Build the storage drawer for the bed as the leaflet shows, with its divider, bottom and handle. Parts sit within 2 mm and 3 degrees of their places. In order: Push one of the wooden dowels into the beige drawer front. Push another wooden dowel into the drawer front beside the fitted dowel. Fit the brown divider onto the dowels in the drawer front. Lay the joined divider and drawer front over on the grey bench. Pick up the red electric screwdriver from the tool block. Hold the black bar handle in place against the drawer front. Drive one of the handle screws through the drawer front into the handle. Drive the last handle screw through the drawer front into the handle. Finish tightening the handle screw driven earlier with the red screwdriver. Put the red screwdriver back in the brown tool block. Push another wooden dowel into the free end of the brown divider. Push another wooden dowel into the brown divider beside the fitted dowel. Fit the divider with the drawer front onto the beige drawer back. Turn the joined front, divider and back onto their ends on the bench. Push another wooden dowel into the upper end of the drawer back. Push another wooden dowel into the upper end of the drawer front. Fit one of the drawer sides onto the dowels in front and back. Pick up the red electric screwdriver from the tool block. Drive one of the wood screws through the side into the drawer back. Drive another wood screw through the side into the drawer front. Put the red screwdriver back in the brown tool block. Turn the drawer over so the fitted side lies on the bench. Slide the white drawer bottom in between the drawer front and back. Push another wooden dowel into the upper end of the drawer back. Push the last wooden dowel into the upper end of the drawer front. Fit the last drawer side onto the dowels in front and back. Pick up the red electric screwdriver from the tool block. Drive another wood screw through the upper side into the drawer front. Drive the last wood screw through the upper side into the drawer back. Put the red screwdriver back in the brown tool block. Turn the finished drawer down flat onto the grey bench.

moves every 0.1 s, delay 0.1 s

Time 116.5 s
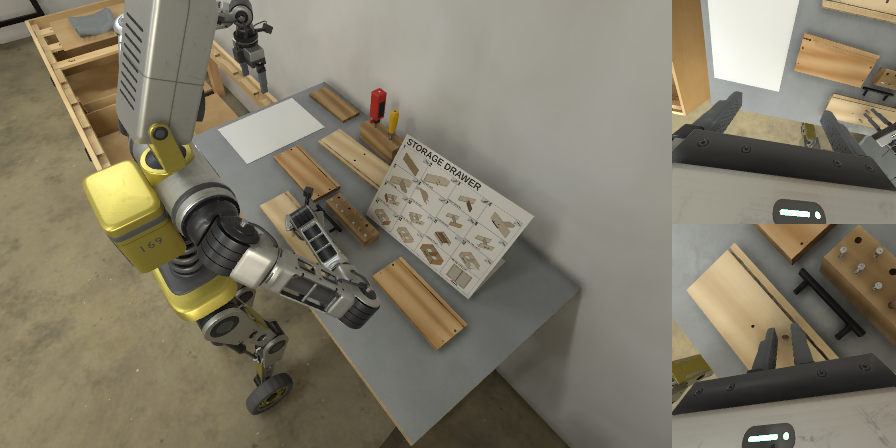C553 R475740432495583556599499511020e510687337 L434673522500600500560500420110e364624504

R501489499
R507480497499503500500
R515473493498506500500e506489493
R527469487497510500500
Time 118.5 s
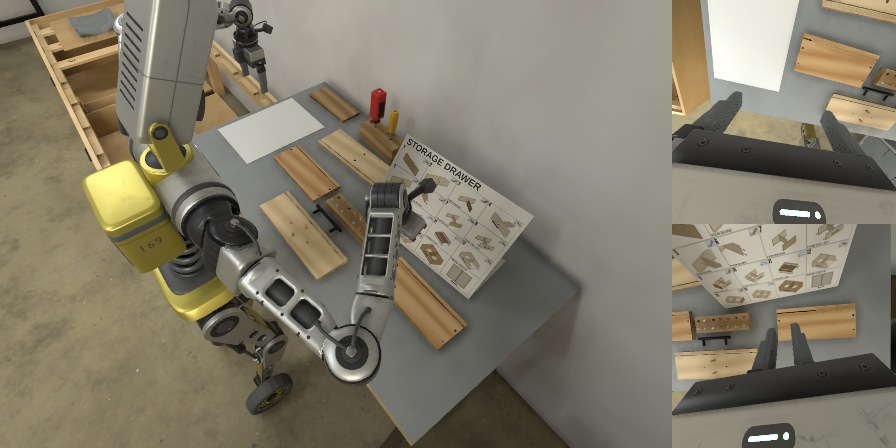C553 R545677379535589530566500425020e504644294 L434673522500600500560500420110e364624504

R514486481501506498500
R507493491
hold
hold
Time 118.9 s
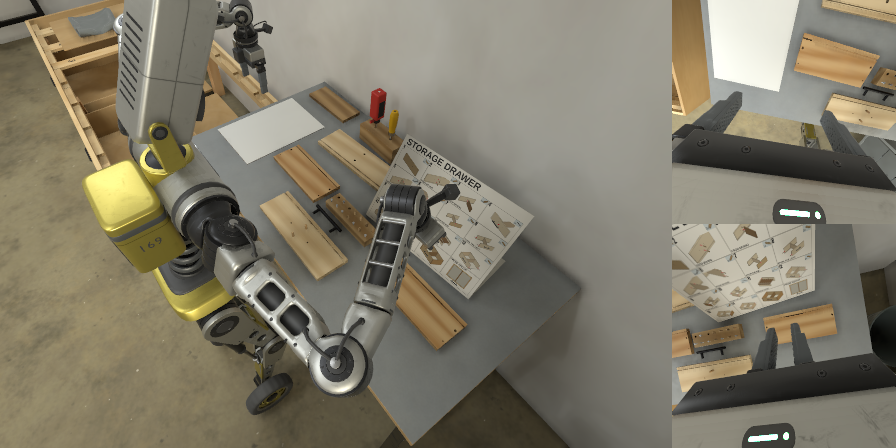C553 R551672372539588529560500420020e502643292 L434673522500600500560500420110e364624504

hold
hold
B499500497
B499500491
B498500484
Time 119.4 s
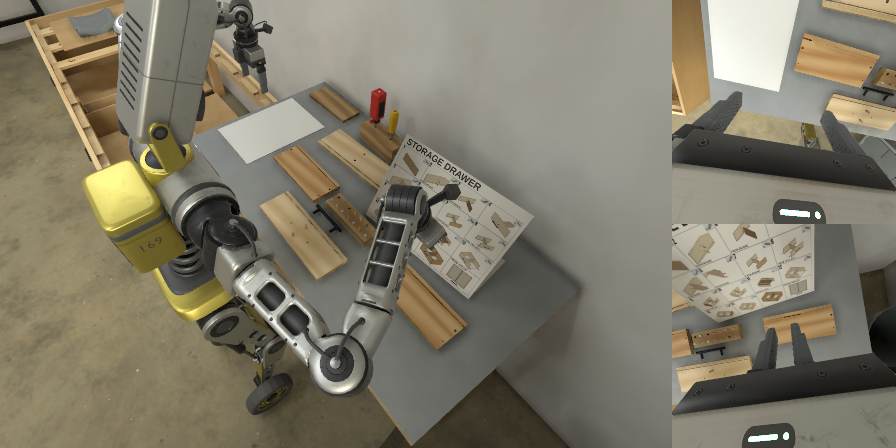C553 R551672371539588528560500420020e501643291 L435673522500600500560500420110e365624505

B497500477
R500500499 B496500471
B496500464
L501500500 B495500458
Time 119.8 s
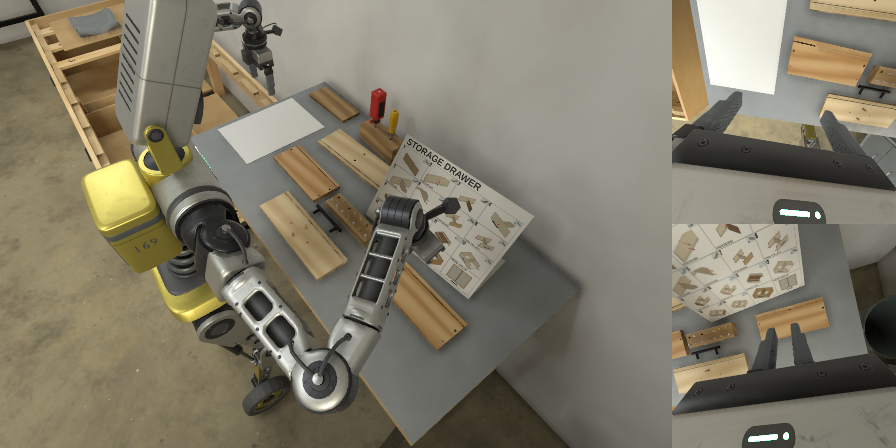C553 R548672360541588525554500416020e491643283 L444673519500600500554500416110e374624507

R500501499 B494500453
B494501448
R499500499500501500500 B493501442
L500500500 B492501437
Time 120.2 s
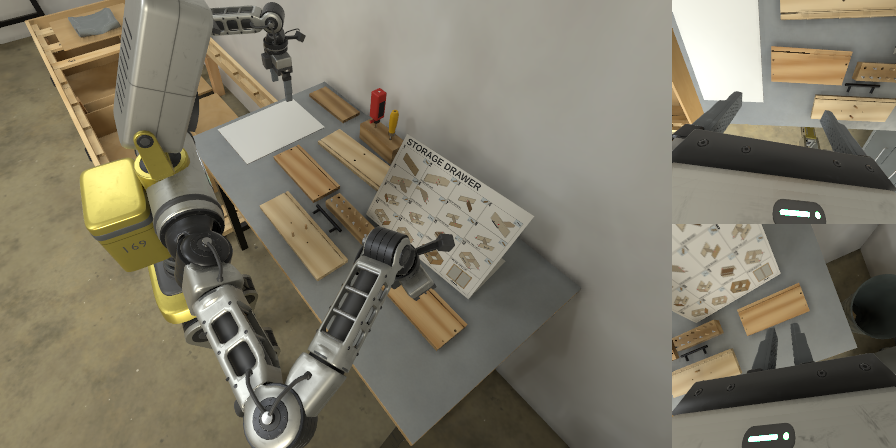C553 R541672338544588519541500409020e472642269 L461673510500600500541500409110e392624509

L500500499 B492500433
B492500429
B491500425
L501500500 B490501422
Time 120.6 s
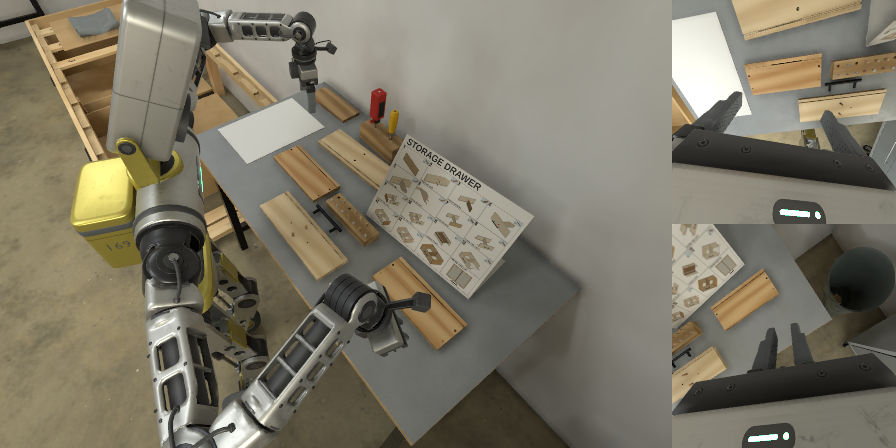C553 R526672309547588510521500402020e444642256 L483673495500600500521500402110e416624507

B490501420
B490501417
R500500499 B490501415
B490501414
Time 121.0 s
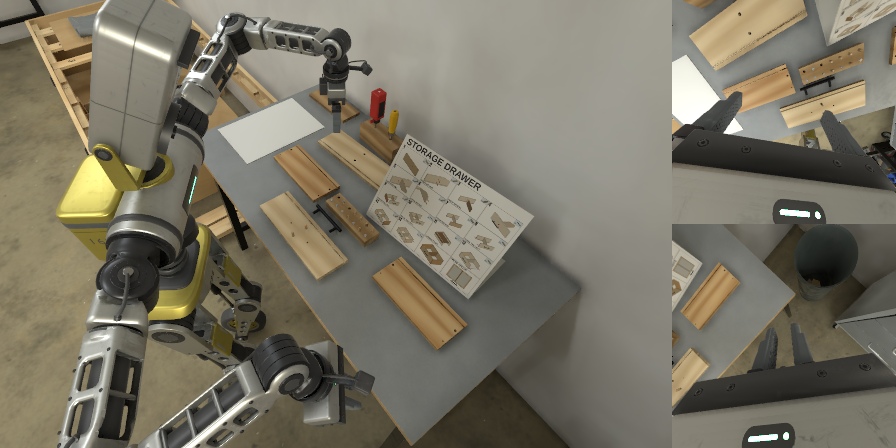C553 R501672281548588498496500400020e408642249 L504673471500600500497500400110e442623499

B489501414
B489501414
B490501415
B490500416
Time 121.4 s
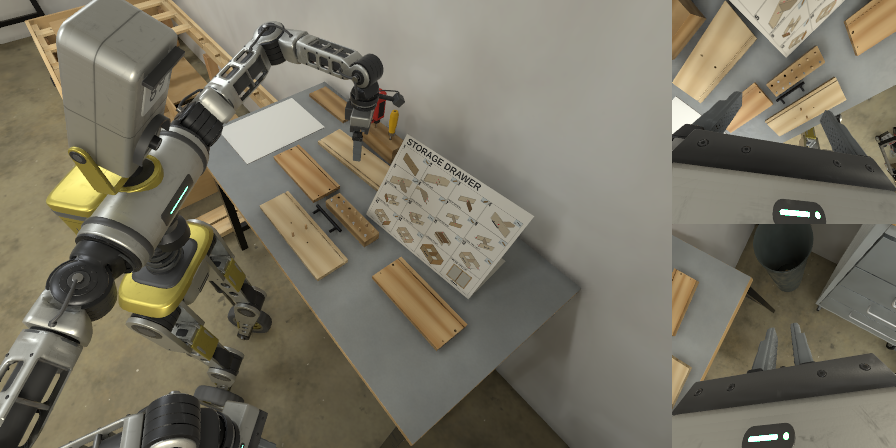C553 R468672258546588486471500404020e370642251 L519673441500600500472500404110e467623484

B490500417
B490501418
B490501421
B491501424
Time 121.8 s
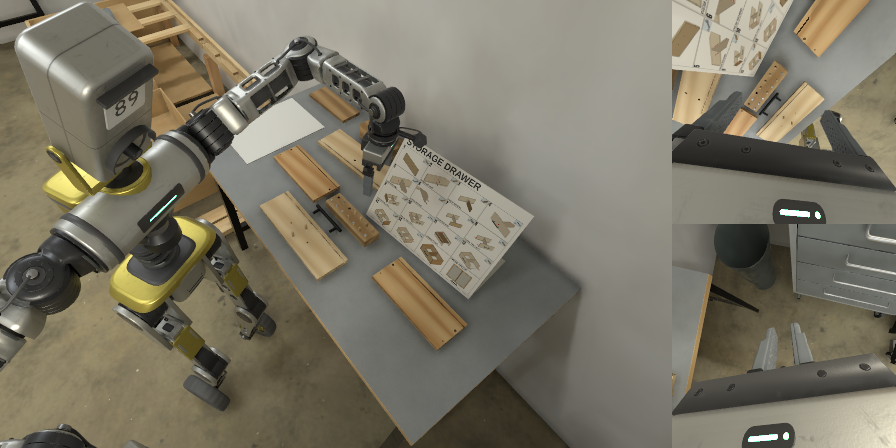C553 R431672244541588475448500414020e335642262 L526673409500600500449500414110e486623465

B491501428
B492501431
R501500501 L500500501 B492500436
B493500440
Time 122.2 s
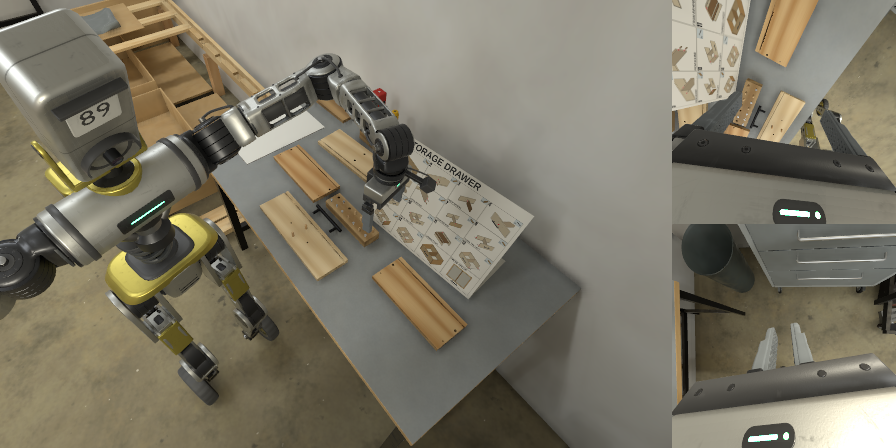C553 R398672241535588467431500427020e309642277 L526673382500600500432500427110e498623445

B494500446
B494500451
B495500457
L500500501 B495500462
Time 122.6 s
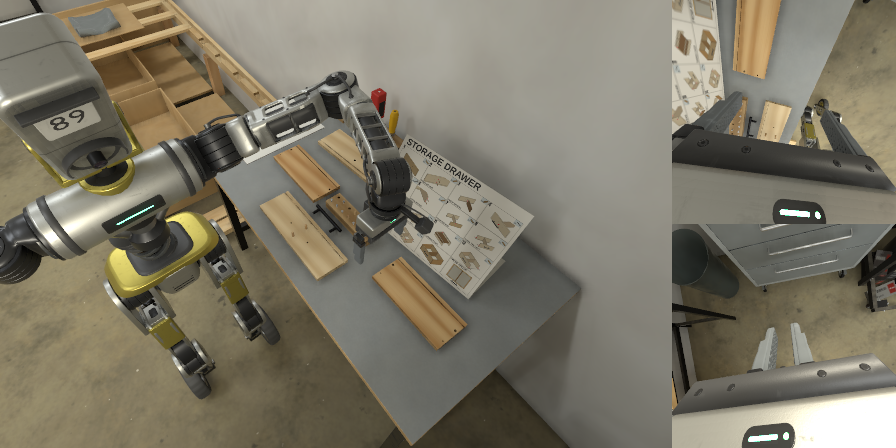C553 R374672242529588462421500439020e292642291 L522673361500600500421500438110e504623429

R501500500 B496500469
B497500475
B498500482
R501500499 L500500501 B499500488
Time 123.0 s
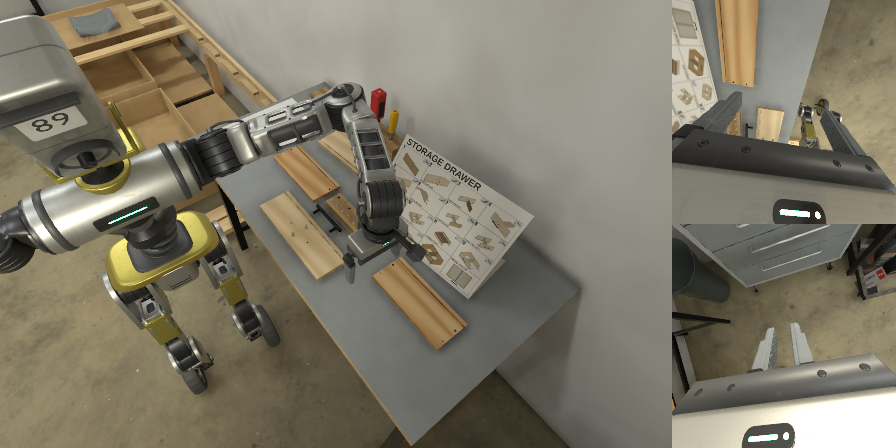C553 R361672245526588459416500446020e284642300 L519673351500600500416500446110e506624421

B499500495
B494500499
B483500501
R499499502500499500500 B469500500
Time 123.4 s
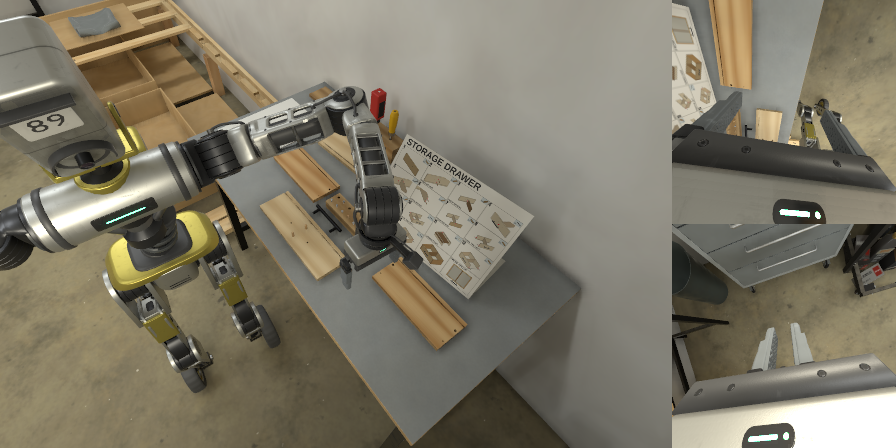C553 R358672246525588459415500447020e282643303 L517673350500600500415500447110e505624423

B457500500
L499499502 B447500499
B440500499
R500500500 B437500500
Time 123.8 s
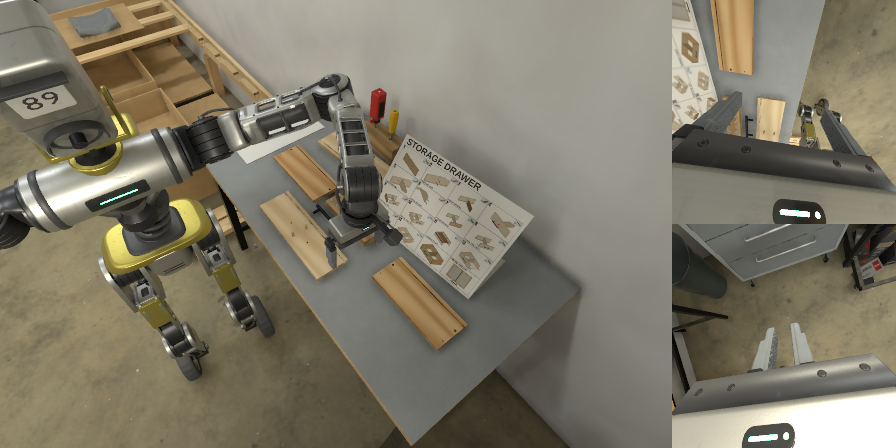C553 R348672263525588459415500447020e270643321 L507673366500600500415500447110e493624440

B436500500
B438500500
B444500499
B452500500
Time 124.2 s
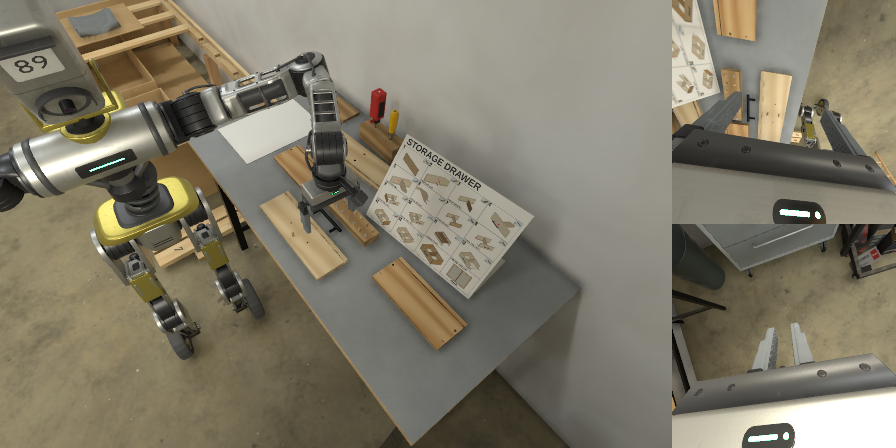C553 R333672286525588459415500447020e256643343 L492673390500600500415500447110e479624463

B462500500
B474500500
B488500500
B498500504
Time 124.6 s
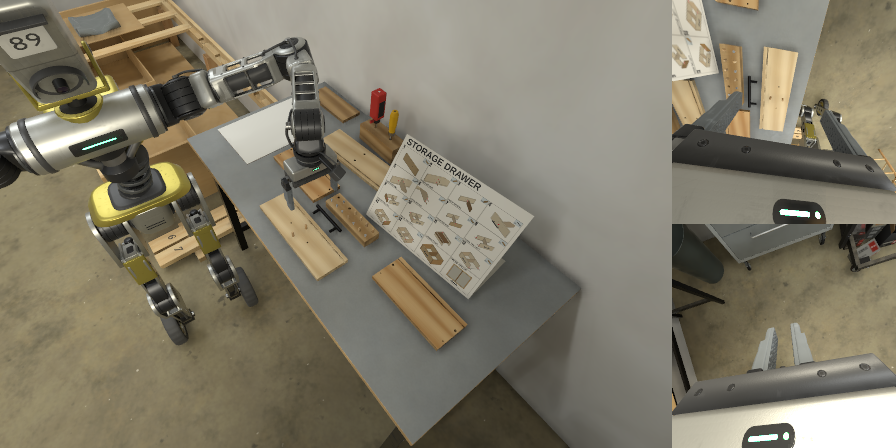C553 R325672298525588459415500447020e250643353 L485672402500600500415500447110e473624472

B503500513
B504501525
R501499501 B504501537
L501500502 B505500548
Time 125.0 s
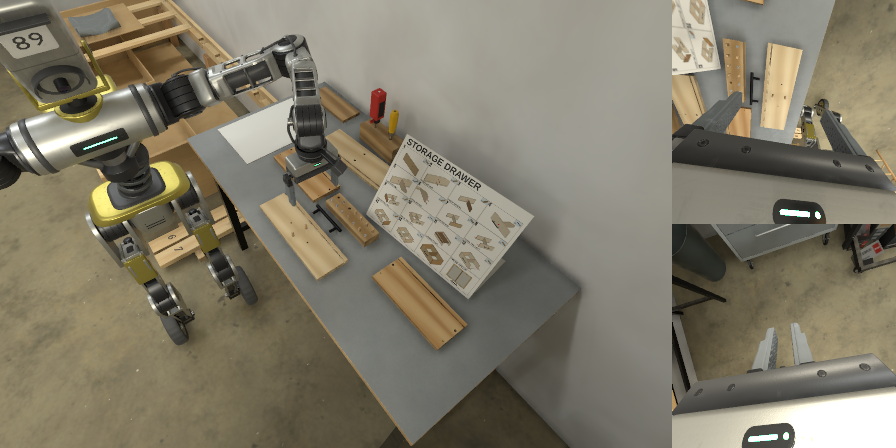C553 R333672296527588461418500442020e257643346 L487673408500600500418500443110e471624480

B506500558
B507500566
R501500500 B508501572
B508501576
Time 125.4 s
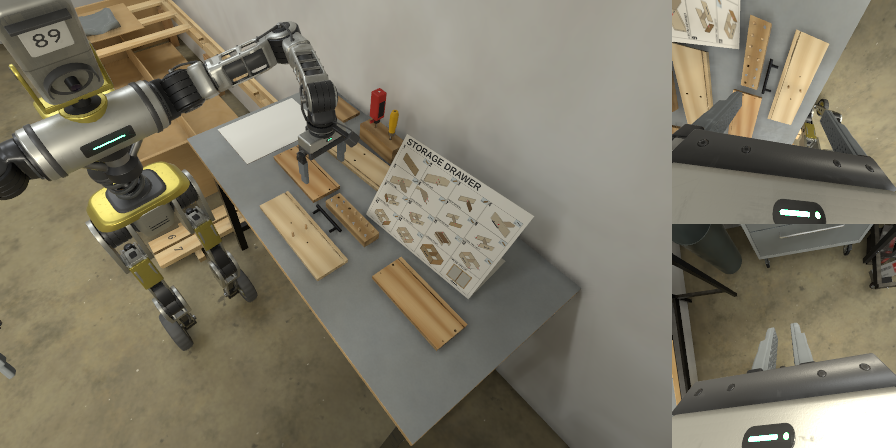C553 R361672294534588466430500429020e278643328 L492673431500600500430500429110e463624501

R501500500 B509501578
L500500501 B509500579
B509500577
B508501573
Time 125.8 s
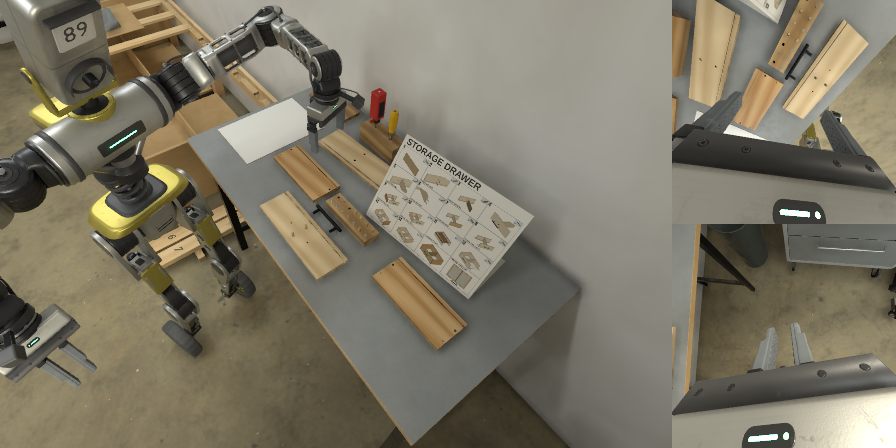C553 R397672298541588475448500414020e309643311 L493673462500600500448500415110e448624523

B508501567
B507500560
L500500499 B506500552
B505500542
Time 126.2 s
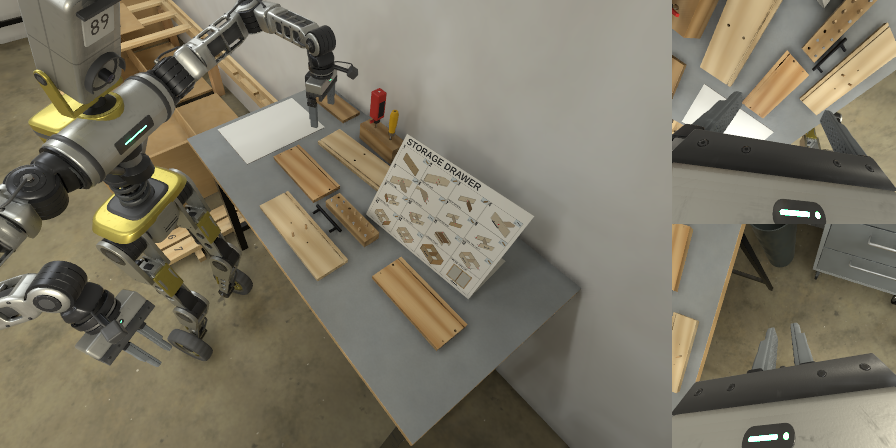C553 R426672307545588483466499406020e335643304 L488673487500600499465499406110e434624537

R499500500 L500500499 B503500530
B502500517
R498500499
R498500499 L500500499
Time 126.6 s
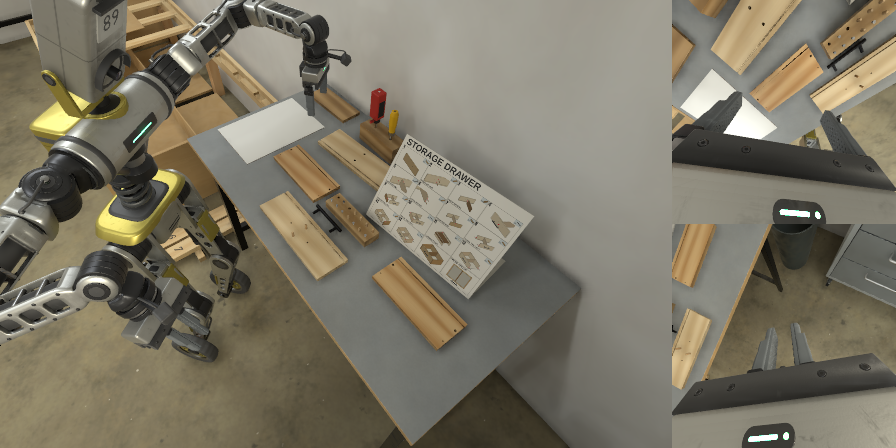C553 R437672313546588487473499404020e344643303 L485673497500600500473500404110e428624541

hold
hold
L500500500
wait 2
R500501500 L500501500
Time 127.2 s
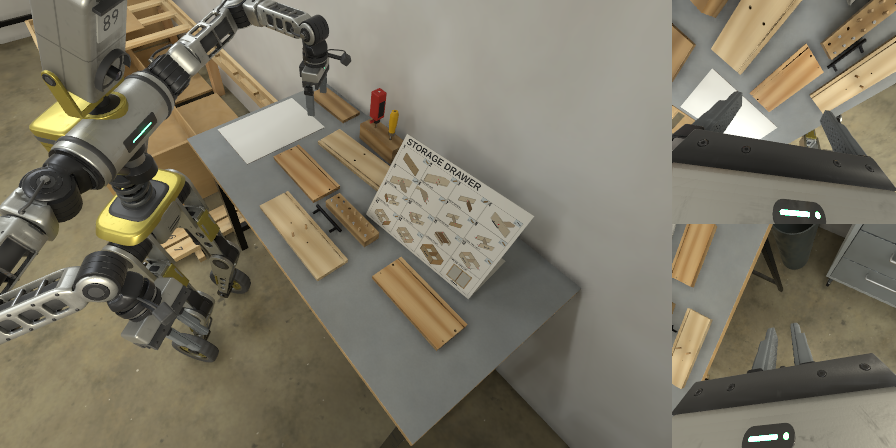C553 R436672312546588487473500404020e343643303 L485673496500600500473500404110e429624541

R500504500e500504500 L500504500e500504500
R500509500e500509500 L500509500e500509500
R500514500e500515500 L500514500e500515500
R500519500e500519500 L500519500e500519500
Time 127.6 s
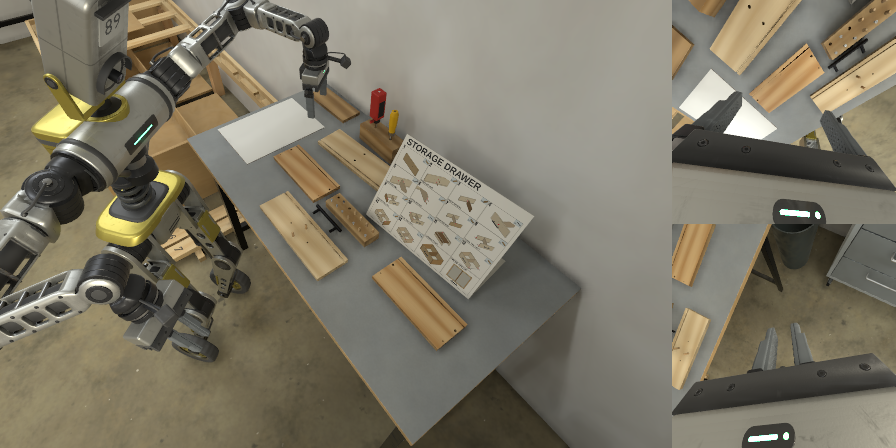C553 R436676312546588487473500404020e343646303 L485676496500600500473500404110e429627541

R500523500e499521500 L500524500e500522500
R500526500e499522500 L500526500e500523501
R500525500e499521500 L500525500e500523501
R500521500e500520500 L500521500e500520500
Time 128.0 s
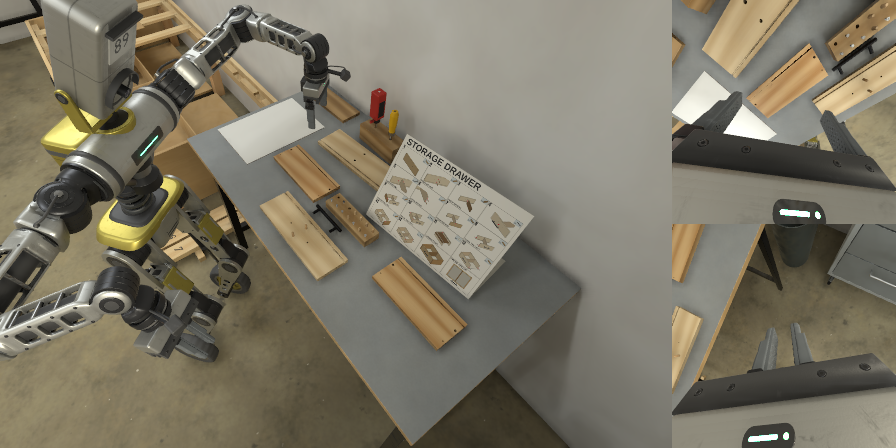C553 R436686312546588487473500404020e343655303 L485687496500600500473500404110e429637541

R500519500e500519500 L500519500e500519500
R500519500e500519500 L500518500e500519500
R500519500e500519500 L500518500e500519500
R500518500e500519500 L500518500e500519500
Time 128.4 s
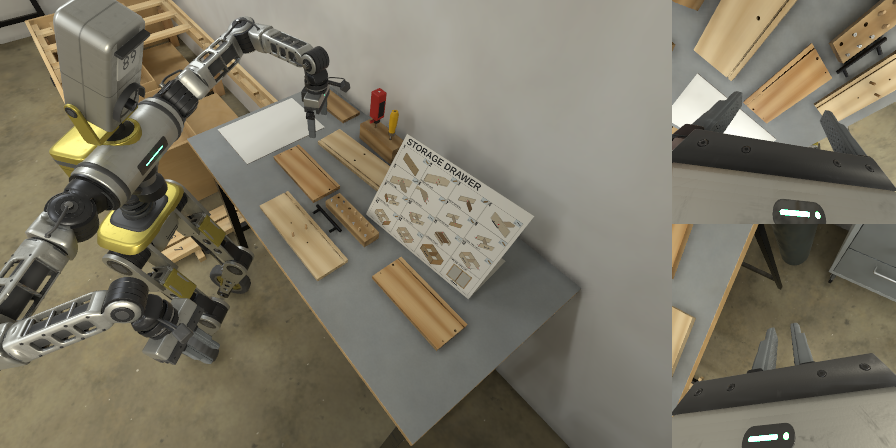C553 R436695312546588487473500404020e343663303 L485695496500600500473500404110e429645541

R500518500e500519500 L500518500e500519500
R500518500e500519500 L500519500e500519500
R500520500e500519500 L500520500e500519500
R500520500e500519500 L500519500e500519500
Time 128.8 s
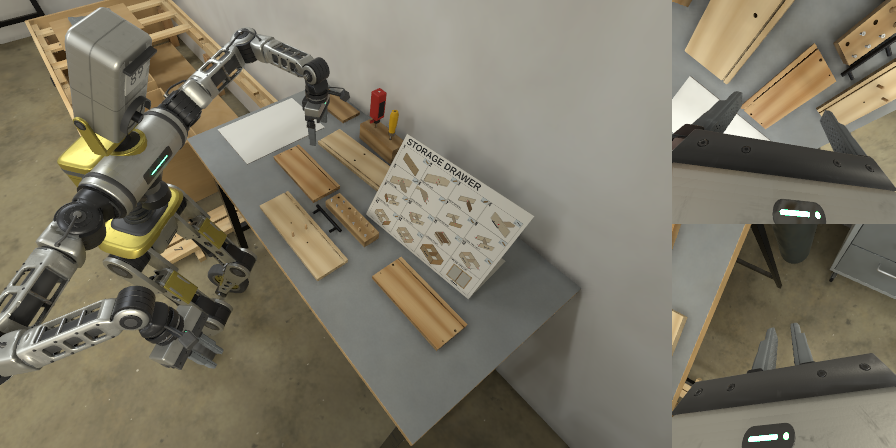C553 R436703312546588487473500404020e343671303 L485704496500600500473500404110e429653541

R500519500e500519500 L500518500e500519500
R500518500e500519500 L500518500e500519500
R500519500e500519500 L500519500e500519500
R500518500e500519500 L500519500e500518500
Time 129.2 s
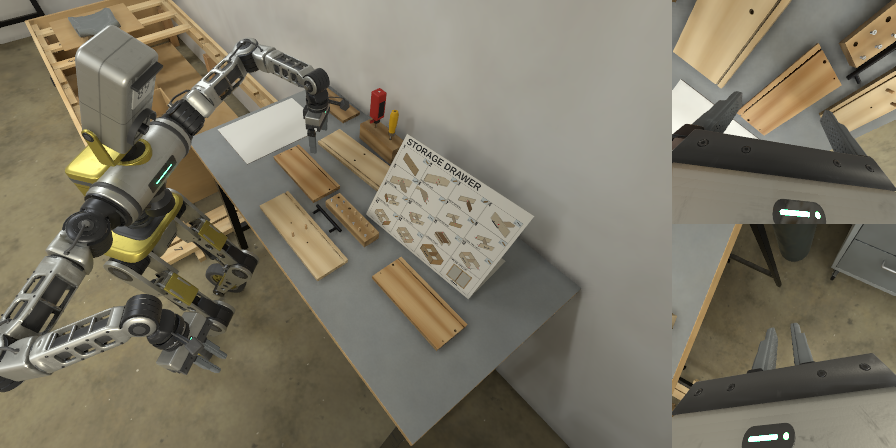C553 R436711312546588487473500404020e343680303 L485711496500600500473500404110e429662541

R500518500e500519500 L500519500e500518500
R500518500e500519500 L500517500e500518500
R500518500e500518500 L500517500e500518500
R500517500e500518500 L500516500e500517500
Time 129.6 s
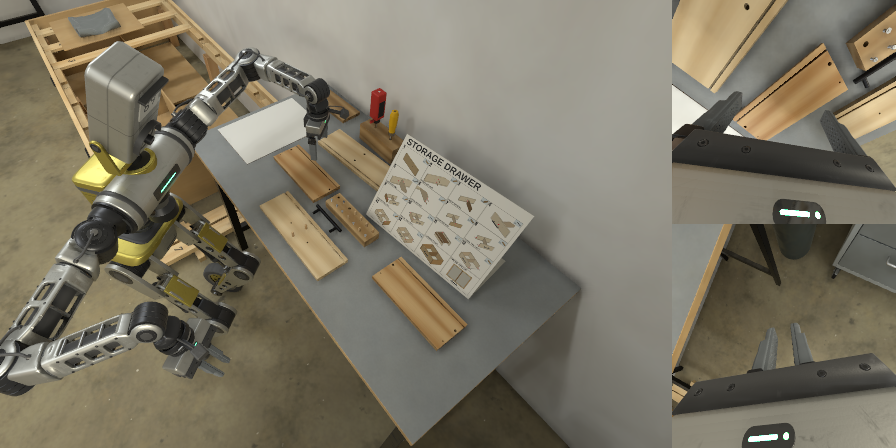C553 R436719312546588487473500404020e343688303 L485719496500600500473500404110e429669541

R500513500e501517500 L500514500e500516499
R500508500e502514500 L500508500e500512499
hold
L500500500
